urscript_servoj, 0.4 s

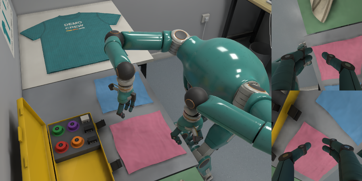R joints 122 52 -67 103 -82 99 46, 492 -60 870, 3 -1 -100, -84 -54 -2, 29, tips 0 -24 145, 12 23 146, -12 22 146. L joints 146 90 -90 134 -64 88 49, 372 210 907, 0 1 -100, 92 -40 0, 25, tips 0 22 144, 12 -19 146, -12 -19 146. Torso joints 309. Base. Camera 790 581 1689, -34 -63 -70, -88 48 0
servoj([2.1272, 0.9076, -1.1623, 1.7990, -1.4375, 1.7243, 0.8084]) # right
rq_move(196) # right
set_thumb([0.000, -0.024, 0.145]) # right
set_index([0.012, 0.023, 0.146]) # right
set_middle([-0.012, 0.022, 0.146]) # right
servoj([2.5519, 1.5639, -1.5726, 2.3345, -1.1100, 1.5344, 0.8606]) # left
rq_move(205) # left
set_thumb([0.000, 0.022, 0.144]) # left
set_index([0.012, -0.019, 0.146]) # left
set_middle([-0.012, -0.019, 0.146]) # left
set_torso([0.309])
set_base([0.000, 0.000, 0.0000])

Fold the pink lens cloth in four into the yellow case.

servoj([2.1368, 0.9232, -1.1483, 1.9758, -1.3832, 1.7013, 1.2445]) # right
rq_move(195) # right
set_middle([-0.012, 0.023, 0.146]) # right
servoj([2.5469, 1.5114, -1.6326, 2.3844, -1.1559, 1.4455, 1.1143]) # left
rq_move(194) # left
set_thumb([0.000, 0.024, 0.146]) # left
set_index([0.012, -0.023, 0.147]) # left
set_middle([-0.012, -0.023, 0.147]) # left
